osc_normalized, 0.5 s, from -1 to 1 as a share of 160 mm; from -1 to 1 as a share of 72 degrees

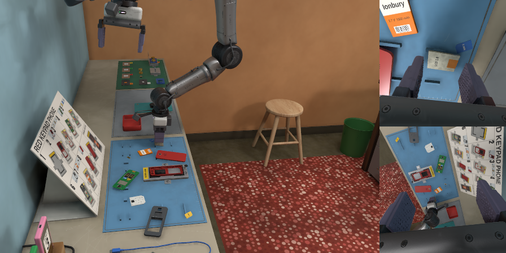R 527 168 517, 19 -3 -98, 52 -84 13, 94. L 204 67 39, 6 -5 -100, -82 -57 -2, 55. Base. Camera 1257 778 771, -78 -42 -48, -48 88 2

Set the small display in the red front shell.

[0.000, 0.000, 0.000, 0.000, 0.000, 0.000, -1.00, 0.004, 0.006, -0.123, -0.062, -0.036, 0.007, 0.06, 0.000, 0.000, 0.000]
